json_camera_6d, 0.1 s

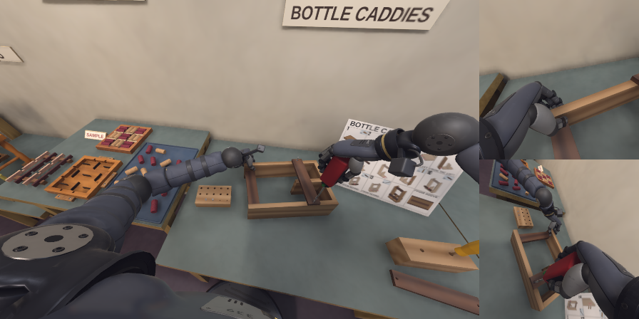R 268 41 462, 0 69 73, -66 -55 52, 36, tips 16 21 124, 21 73 125, 3 71 125, -13 69 121, -27 68 109. L 62 28 746, 43 59 68, 6 73 -68, 14, tips 15 -30 124, 21 -58 125, 5 -59 124, -12 -59 121, -28 -58 109. Base. Head 20 47. Camera 651, 0 -68 -73
{"right": {"position": [0.268, 0.041, 0.462], "rotation": [-0.752, 0.480, -0.451, -0.659, -0.546, 0.517], "gripper": 0.036, "thumb": [0.016, 0.021, 0.124], "index": [0.021, 0.073, 0.125], "middle": [0.003, 0.071, 0.125], "ring": [-0.013, 0.069, 0.121], "little": [-0.027, 0.068, 0.109]}, "left": {"position": [0.062, 0.028, 0.746], "rotation": [0.903, -0.331, -0.275, 0.062, 0.733, -0.677], "gripper": 0.014, "thumb": [0.015, -0.030, 0.124], "index": [0.021, -0.058, 0.125], "middle": [0.005, -0.059, 0.124], "ring": [-0.012, -0.059, 0.121], "little": [-0.028, -0.058, 0.109]}, "base": [0.000, 0.000, 0.000], "head": [0.346, 0.820]}

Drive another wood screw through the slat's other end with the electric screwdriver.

{"right": {"position": [0.267, 0.039, 0.460], "rotation": [-0.752, 0.481, -0.450, -0.659, -0.547, 0.516], "gripper": 0.021, "thumb": [0.018, 0.056, 0.112], "index": [0.020, 0.052, 0.120], "middle": [0.004, 0.061, 0.122], "ring": [-0.013, 0.063, 0.119], "little": [-0.027, 0.069, 0.109]}, "left": {"position": [0.062, 0.028, 0.746], "rotation": [0.902, -0.333, -0.273, 0.065, 0.733, -0.677], "gripper": 0.000, "thumb": [0.017, -0.046, 0.118], "index": [0.021, -0.051, 0.122], "middle": [0.004, -0.056, 0.123], "ring": [-0.012, -0.056, 0.120], "little": [-0.027, -0.056, 0.109]}, "base": [0.000, 0.000, 0.000], "head": [0.346, 0.820]}
